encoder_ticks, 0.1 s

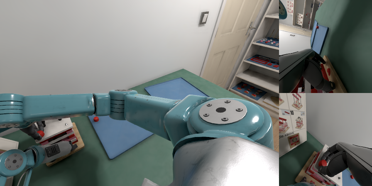R joints 71 21 -61 91 26 -102 77, 592 -143 144, 0 0 -100, 89 -46 0, 20, tips 15 29 124, 24 63 125, 6 64 125. L joints 71 -6 -84 51 91 -38 -82, 539 -167 24, 46 -22 -86, 40 92 -2, 45, tips 11 -6 124, 13 -88 125, 6 -43 73. Torso joints 290. Base. Head -59 37. Camera 118 -74 559, 41 -68 -60, -86 -52 0
2852,2291,1357,3088,2343,890,2920,20,15,29,124,24,63,125,6,64,125,2860,1981,1091,2624,3088,1617,1118,45,11,-6,124,13,-88,125,6,-43,73,290,0,0,2048,1378,2471

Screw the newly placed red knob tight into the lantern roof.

2839,2365,1371,3134,2426,1038,2724,23,15,27,124,24,66,125,6,67,125,2853,1972,1090,2601,3093,1612,1104,45,16,-5,124,15,-87,126,6,-43,72,290,0,0,2048,1379,2471
